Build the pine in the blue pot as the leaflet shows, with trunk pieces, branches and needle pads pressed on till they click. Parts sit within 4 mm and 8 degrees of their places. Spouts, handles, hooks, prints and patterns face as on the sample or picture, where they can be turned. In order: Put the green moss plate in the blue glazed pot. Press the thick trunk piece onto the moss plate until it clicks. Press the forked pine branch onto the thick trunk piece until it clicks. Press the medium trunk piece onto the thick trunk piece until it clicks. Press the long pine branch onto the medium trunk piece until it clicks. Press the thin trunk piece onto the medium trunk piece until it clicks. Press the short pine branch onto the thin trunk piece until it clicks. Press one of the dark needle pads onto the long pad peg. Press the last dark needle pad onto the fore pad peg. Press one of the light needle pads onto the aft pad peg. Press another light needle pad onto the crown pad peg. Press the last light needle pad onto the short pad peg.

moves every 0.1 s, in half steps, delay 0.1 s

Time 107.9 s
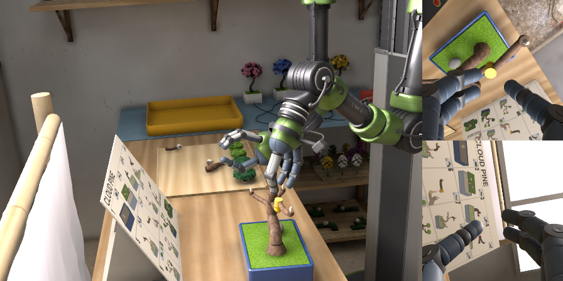C520 R502621557406491468506401508022t500480645i512519647m488519647e581611658 L530620504488599509438500421026t500522645i512479646m488479647e612610549

L500544504514502507500
L498548505511502506500t500496500i500504500m500505499
L498542505t500495500i500505500m500506499
L496532506t500495500m500506500
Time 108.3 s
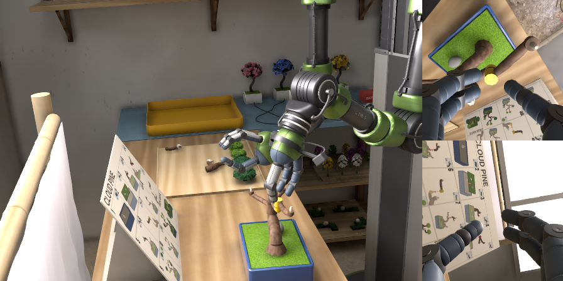C520 R502621557406491468506401508022t500480645i512519647m488519647e581611658 L529628505484597517437503422023t500521646i512480647m488481647e616610551

L498518505t500495500i500505500m500505500
Lt500495500i500505500m500505500
Lt500495500i500505500m500505500
Lt500495500i500505500m500505500
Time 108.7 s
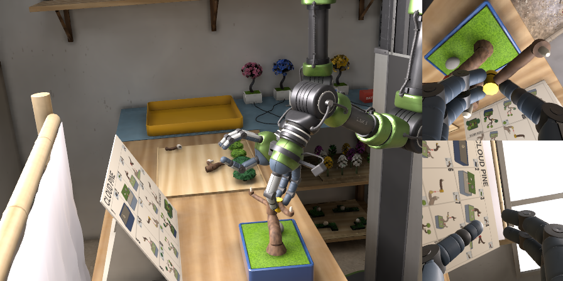C520 R502621557406491468506401508022t500480645i512519647m488519647e581611658 L529631506484597517437503422011t500515646i512486647m488487647e616610551

Lt500500499i500500499m500502500
Lt500485493i500512495m500511495
Lt500471482i500523488m500523488
Lt500462473i500531483m500531482
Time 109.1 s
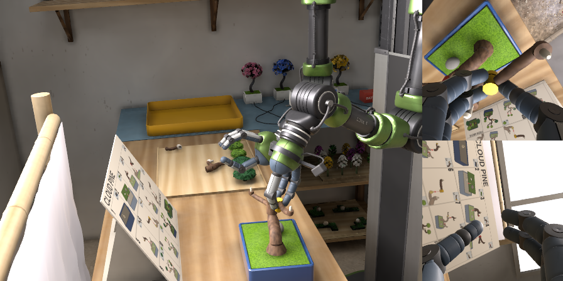C520 R502621557406491468506401508022t500480645i512519647m488519647e581611658 L529631506484597517437503422006t500512644i512488646m488489646e617610551

L501498502497500499500m500530482
L502498504492502497500t500466476i500530483
L502498506489502494500t500467477i500531482m500525484
L502498506489504494500m500525485
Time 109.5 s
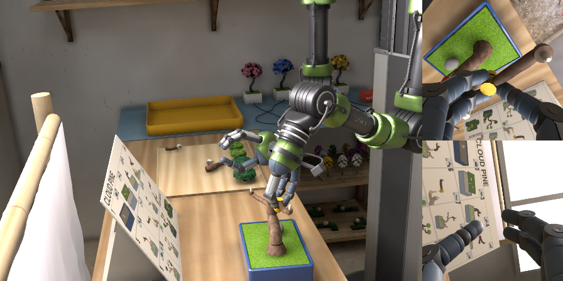C520 R502621557406491468506401508022t500480645i512519647m488519647e581611658 L528631505485598515437502422003t500510643i512488646m488493645e616610551

hold
hold
hold
L503498503498492501500
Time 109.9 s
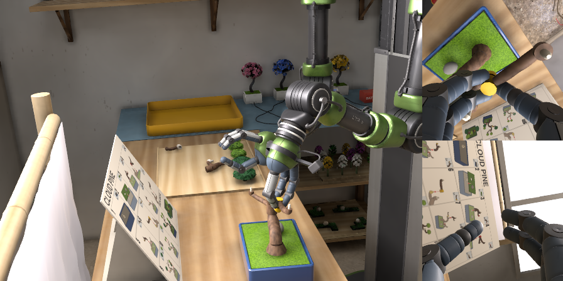C520 R502621557406491468506401508022t500480645i512519647m488519647e581611658 L528631506488599511436501423002t500510643i512488646m488493645e616610551

L503500503498486501500
L504510505498486501500
L505520507
L508530508
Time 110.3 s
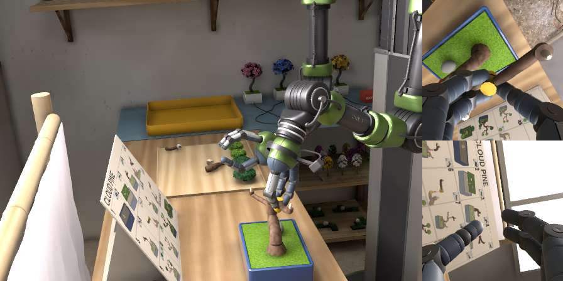C520 R502621557406491468507401508022t500480645i512519647m488519647e581611658 L528631506486599509442499419002t500510643i512488645m488493645e617610552

L508538508
L508542508t500466476i500529485m500524485
L508544508
L507544506
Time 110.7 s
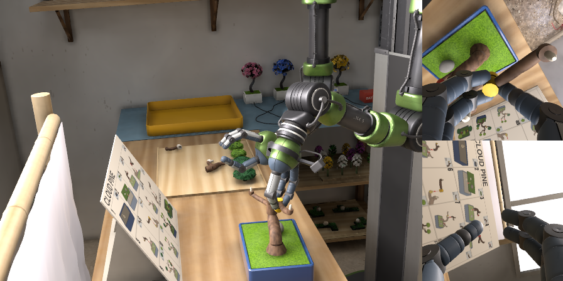C520 R503621557406491468507401508022t500480645i512519647m488519647e581611658 L529632506485599509442499419002t500512643i512490643m488496643e617610552

L507540506
L504530505
L503518503
L503508501
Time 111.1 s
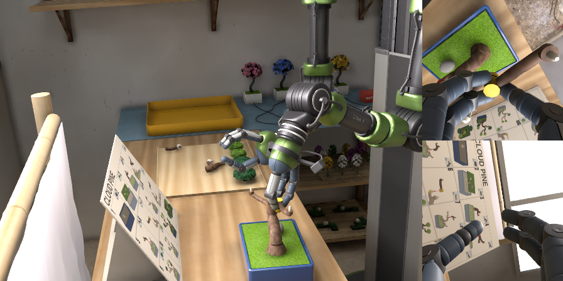C520 R503621557406491468507401508022t500480645i512519647m488519647e581611658 L529632506486599509442499419002t500512643i512490643m488496643e617611552

L503500501501500497500
L503498501
hold
hold
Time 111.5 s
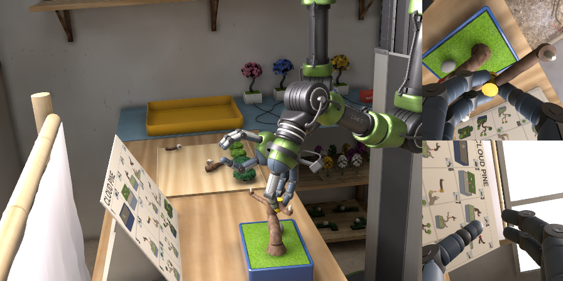C520 R502621557406491468506401508022t500480645i512519647m488519647e581612658 L528631506487599510442501419002t500511643i512489645m488495644e616611552

Lt500466478i500530484
hold
hold
L503498503
L503496503
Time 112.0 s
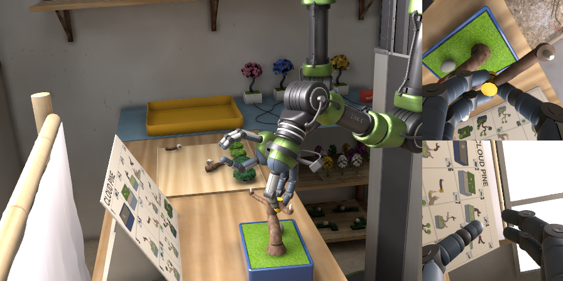C520 R502621557406491468506401508022t500480645i512519647m488519647e581611658 L528631506487599510442500419002t500511643i512488645m488495644e616610552

L503494503
L503494503
Li500531482
hold
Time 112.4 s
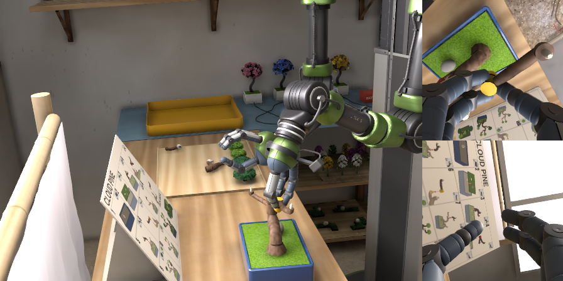C520 R502621556406491468506401508022t500480645i512519647m488519647e581611659 L528631506487599510442501419002t500510643i512488645m488495644e616610552

hold
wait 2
L503496503
L503494503t500467479i500532481
hold
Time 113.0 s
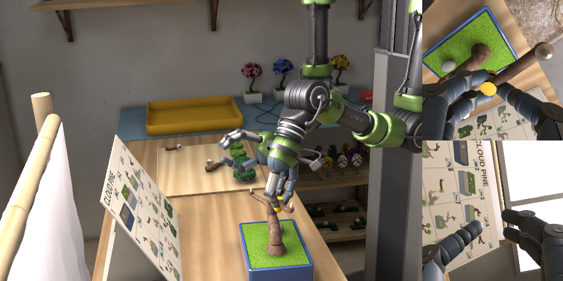C520 R502621557406491468506401508022t500480645i512519647m488519647e581611658 L528631506487599510442501419002t500510643i512488645m488495644e616610552

hold
hold
L503492503
L503488503
L502492504
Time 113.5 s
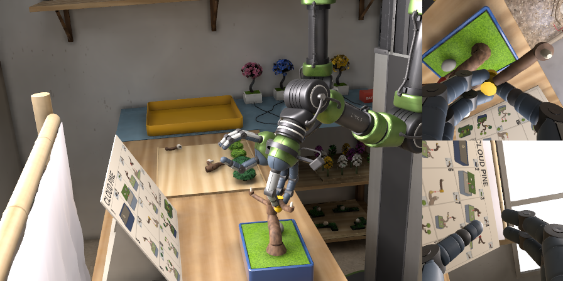C520 R502621557406491468506401508022t500480645i512519647m488519647e581611658 L529630506487599510442501419002t500510643i512488645m488495644e616610552

L501502502t500472484i500530483m500520488
L500510500t500477488i500526486m500516491
L500514500t500478489i500525487m500516492
L503522503t500477488m500515492
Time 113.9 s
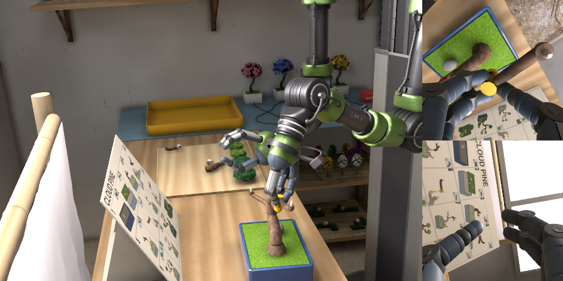C520 R502621557406491468506401508022t500480645i512519647m488519647e581611658 L529630506487599510442501419002t500511643i512488645m488495644e616610552

L505530507t500473485i500528485m500518490
L508534508t500470482i500530483m500521488
L508546508t500465476i500529485m500523486
L508550508
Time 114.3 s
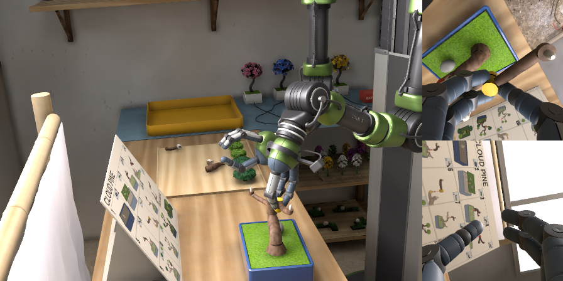C520 R503621557406491468507401508022t500480645i512519647m488519647e581611658 L529632506486599509442499419002t500512644i512489644m488496643e617610552

L508552508t500464475
L508552508
L507550506
L506536504
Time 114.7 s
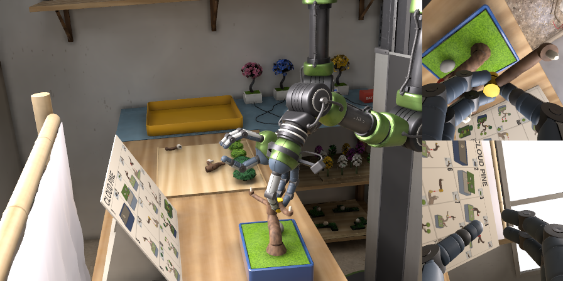C520 R503621557406491468507401508022t500480645i512519647m488519647e581611658 L529632506485598510442499419002t500513644i512490642m488498643e617610552

L505522502
L503510501
L503500501
L503498501
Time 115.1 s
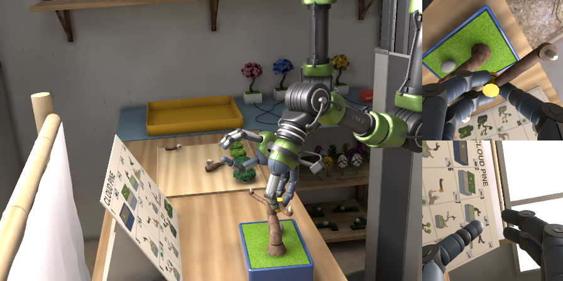C520 R502621557406491468506401508022t500480645i512519647m488519647e581612658 L528632506487599510442501419002t500512643i512489643m488497643e616611552

L503498503
hold
Lt500466477i500530484
hold
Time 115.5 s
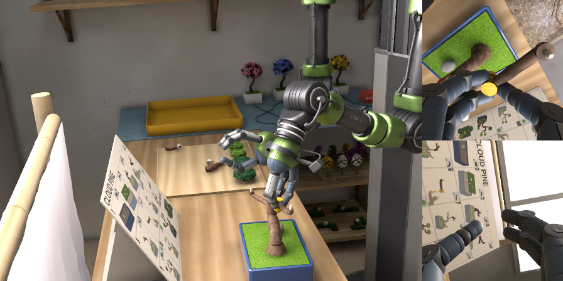C520 R502621557406491468506401508022t500480645i512519647m488519647e581611658 L528631506487599510442501419001t500511643i512488645m488496644e616611552

hold
L503498503
L503496503
L503494503
hold
L503494503
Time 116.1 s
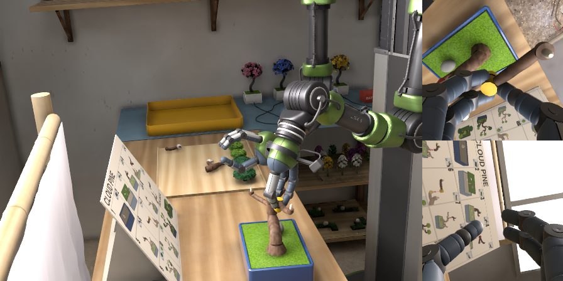C520 R502621557406491468506401508022t500480645i512519647m488519647e581611658 L528631506487599510442501419001t500510643i512488645m488496644e616610552

Lt500467478i500532482
hold
hold
L503496503
L503494503
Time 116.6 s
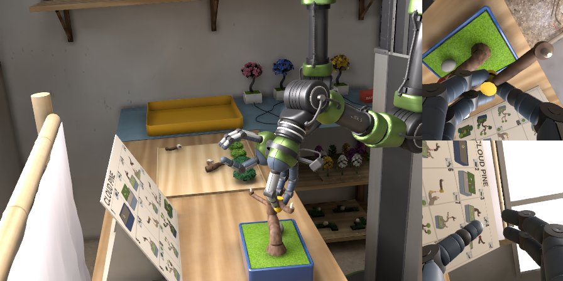C520 R502621557406491468506401508022t500480645i512519647m488519647e581611659 L528631506487599510442501419001t500510643i512488645m488496644e616610552

hold
hold
hold
L503492503
L503490503
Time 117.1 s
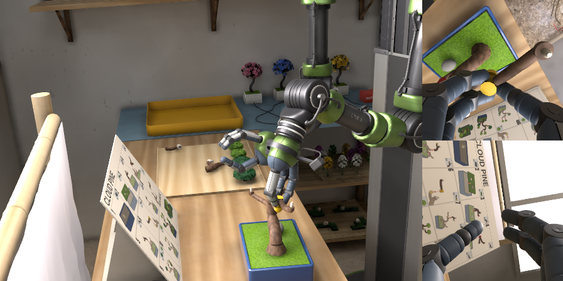C520 R502621557406491468506401508022t500480645i512519647m488519647e581611658 L529630506487599510442501419001t500510643i512488645m488496644e616610552

L501494502t500469481i500531482m500521487
L501502502t500474486i500528485m500517490
L500508500t500477489i500525487m500515492
L501514502
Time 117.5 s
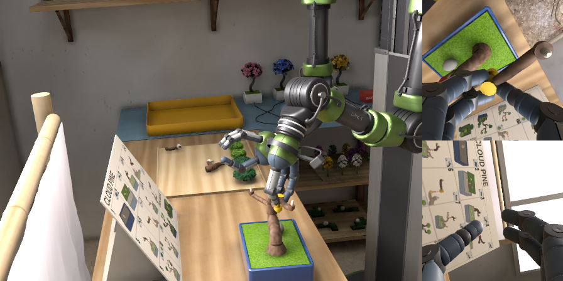C520 R502621557406491468506401508022t500480645i512519647m488519647e581611658 L529630506487599510442501419002t500511643i512488645m488496644e616610552

L503522503t500476488m500514492
L507532506t500473484i500528485m500517490
L509540507t500469481i500530483m500520488
L510552509t500465475i500529485m500522486
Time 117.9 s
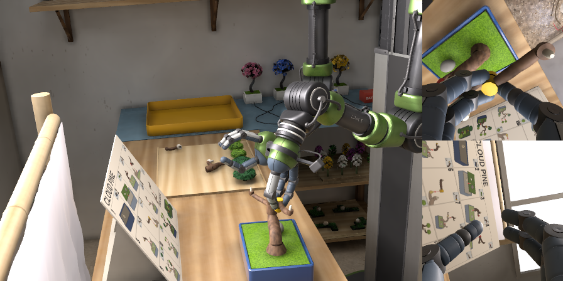C520 R502621557406491468507401508022t500480645i512519647m488519647e581611658 L528632506486599509442500419002t500512644i512489644m488496643e617610552

L509556507
L509558507i500527487
L509558507i500527488m500519488
L509556507
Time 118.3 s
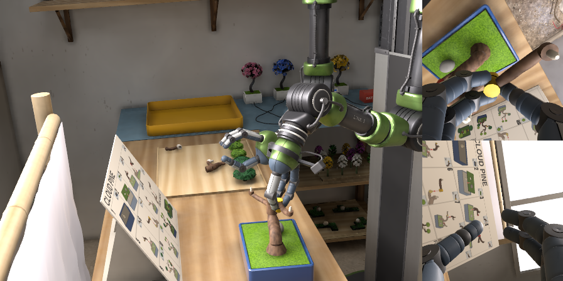C520 R503621557406491468507401508022t500480645i512519647m488519647e581611658 L529632506485598510442499419001t500513644i512490642m488499642e617610552

R497502497 L497504497500500500500
hold
L497504497
hold
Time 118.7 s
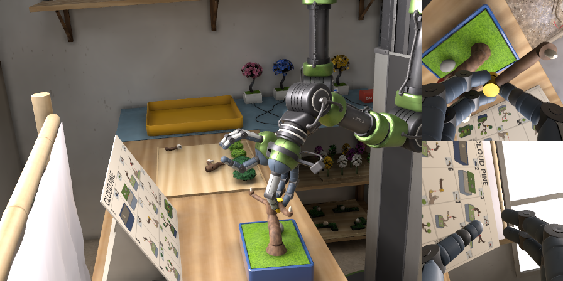C520 R502621557406491468506401508022t500480645i512519647m488519647e581612658 L528632506486598510442500419001t500511643i512488643m488497643e616611552

hold
hold
L501506502
L503504501
L503502501
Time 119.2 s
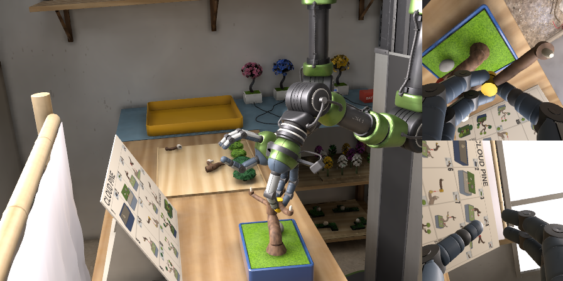C520 R502621557406491468506401508022t500480645i512519647m488519647e581611658 L528632506485598510442499419001t500510643i512488644m488497643e617611552

L503500501
Lt500466477i500530485m500522486
L503498503500500500500
L505496502499498498500
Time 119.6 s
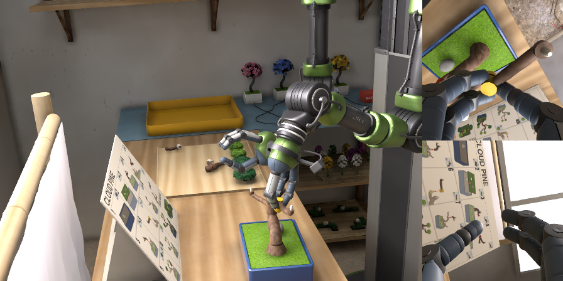C520 R502621557406491468506401508022t500480645i512519647m488519647e581611658 L528631505485598510442499419001t500510643i512487645m488496643e617611552

hold
L505496502499500498500i500532483
L505496502499500498500
hold
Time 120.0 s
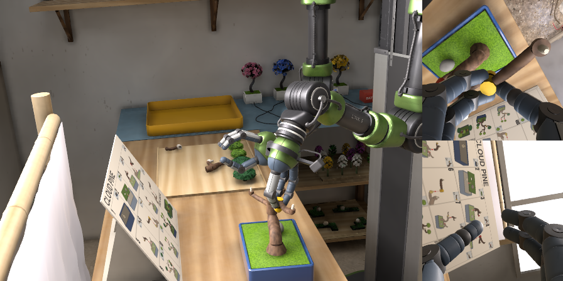C520 R502621557406491468506401508022t500480645i512519647m488519647e581611659 L528631506487599509442500419001t500510643i512487646m488497643e616611552

hold
hold
L505496502t500467478i500533481m500521487
L505494502
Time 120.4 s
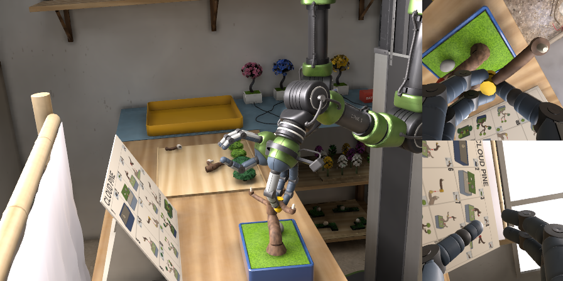C520 R502621557406491468506401508022t500480645i512519647m488519647e581611659 L528631506487599509442500419001t500510643i512487646m488497643e616611552

hold
hold
hold
L501498502501502487500
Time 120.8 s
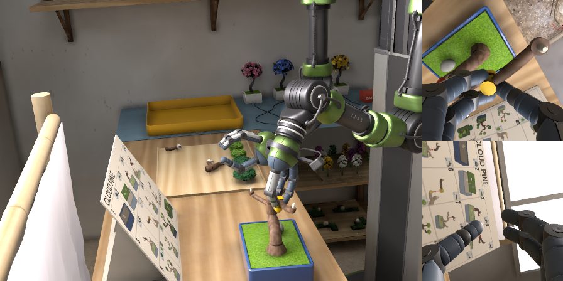C520 R502621557406491468506401508022t500480645i512519647m488519647e581611659 L528630506487599509442500418001t500510643i512487646m488497643e616610552

L499500503502506473500
L496502502500506465500
L499504503499506468500i500534480
L501506502500504478500
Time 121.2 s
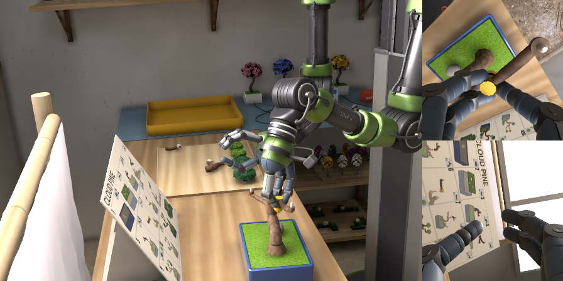C520 R502621557406491468506401508022t500480645i512519647m488519647e581611659 L528631506503599510440510420001t500510643i512487646m488497643e608609548

L503506501
hold
L503502503
hold
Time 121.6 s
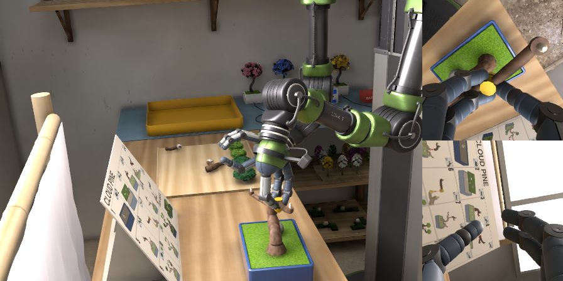C520 R502621557406491468506401508022t500480645i512519647m488519647e581611659 L528632506508599510440512421001t500510643i512487646m488497643e606608548

Lt500468479i500534479m500520488
hold
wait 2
L503502503500502500500
L505510502
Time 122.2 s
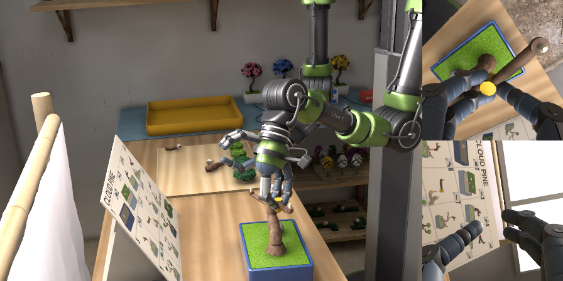C520 R502621557406491468506401508022t500480645i512519647m488519647e581611659 L528632506508599510440512421001t500510643i512487646m488497643e606608548

L508520503
L509530505
L511538506
L512542508t500466477i500531484m500520487
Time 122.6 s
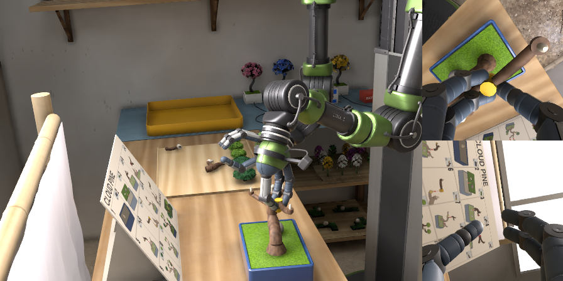C520 R503621557406491468507401508022t500480645i512519647m488519647e581611659 L528632506506599510439511421001t500510643i512487645m488498642e607608548

L512544508
hold
L512538508
L512526508
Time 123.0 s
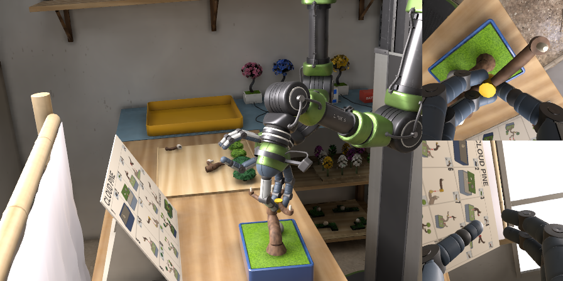C520 R502621557406491468507401508022t500480645i512519647m488519647e581611658 L528633505506599510439511422000t500509642i512486645m488499641e607609548

L509514507
L507504506
R502498499 L506496504
L506494504
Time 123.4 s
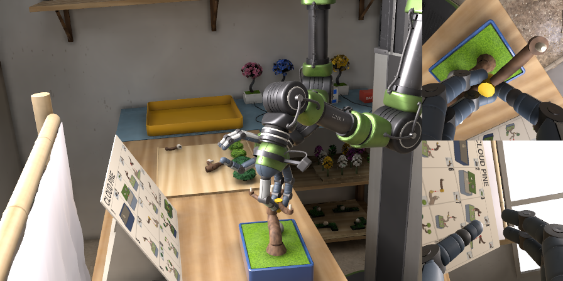C520 R502621557406491468506401508022t500480645i512519647m488519647e581612658 L528633505507599510439512422000t500509642i512486646m488498642e606609548

hold
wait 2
L506496504
L506494504
L504492505
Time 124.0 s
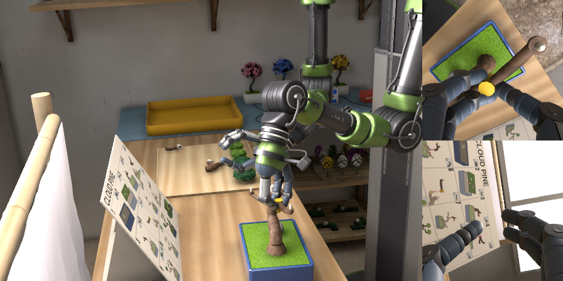C520 R502621557406491468506401508022t500480645i512519647m488519647e581611659 L528632505508599510440512421000t500509642i512486646m488498642e606608548

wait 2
L504494505t500475485i500526488m500514492
Lt500491496i500509497m500505498
Lt500501500i500499500m500499500
L503496503t500502500i500498500m500498500
Lt500502500i500497500m500497500
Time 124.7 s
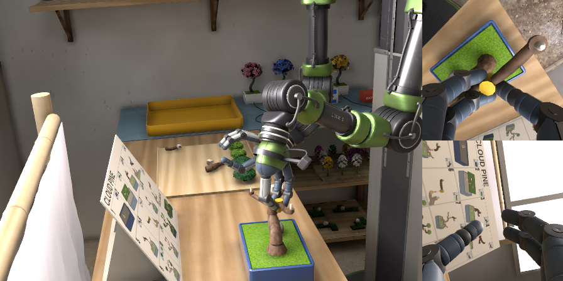C520 R502621557406491468506401508022t500480645i512519647m488519647e581611659 L528632506508599510439513421004t500512643i512484647m488498643e607608548

L503496501500502500500t500501499i500497499m500496499
L505492502503510501500
L505486502505520502500i500498500m500495500
L507474501505524502500i500499500
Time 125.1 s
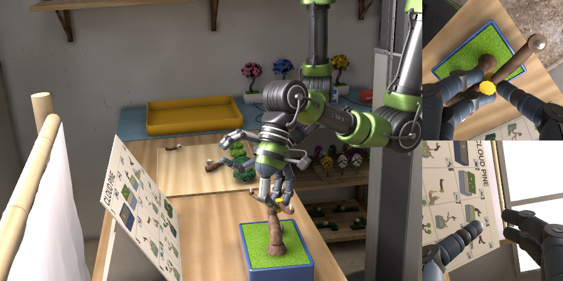C520 R502621557406491468506401508022t500480645i512519647m488519647e581611659 L528632506508599511436514425007t500513642i512481646m488496642e607608548

L506462500505522502500i500500501m500495501
L506448498
L504440498503508501500i500501500m500498500
L502438499t500501502m500495502
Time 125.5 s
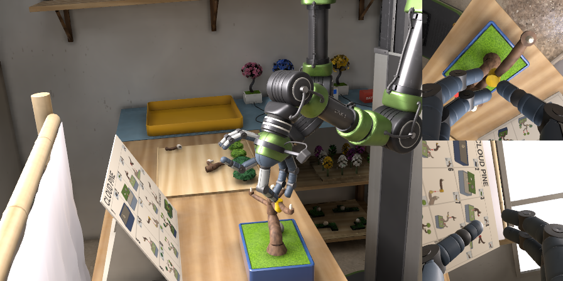C520 R502621557406491468507401508022t500480645i512519647m488519647e581611659 L529624506508599513429515432010t500513642i512481647m488492643e604608546

L501442502t500504503m500493503
L501460502t500505503m500492503
Lm500494502
Lt500503501
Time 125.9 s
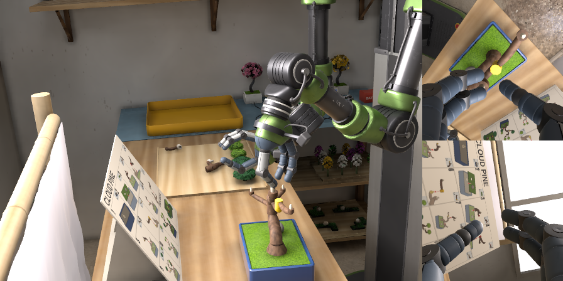C520 R502621557406491468506401508022t500480645i512519647m488519647e581611658 L529617505508599513428515432017t500517645i512482647m488484645e601606544

Lm500497501
hold
Lt500501500
R501492502e499490498 L501492502e500490500
R501478502e499478498 L501478502e500478500
R501460502e499462498 L501460502e500462500
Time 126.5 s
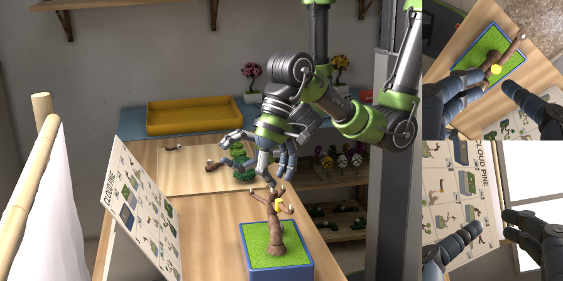C520 R502620557406491468506401508022t500480645i512519647m488519647e581610658 L529616505509599513428515432021t500519645i512482647m488482646e601605544

R503444501e499452498 L502444504e497452499
R503434501e499448498 L503434503e494446496
R503438501e499448498 L503438501e495446498
R501444502e499448498 L503444501e497448499
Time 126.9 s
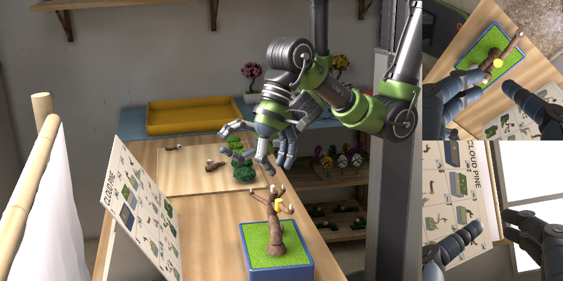C520 R502611557406491468507401508022t500480645i512519647m488519647e581602658 L529607506508599513428515432021t500520645i512482647m488482646e600597543

R501450502e500448500 L501448502e500448500
R501448502e500448500 L501446502e498446501
R502446504e500448500 L501446502e497446499
R502446504e500448500 L501446502e500448500
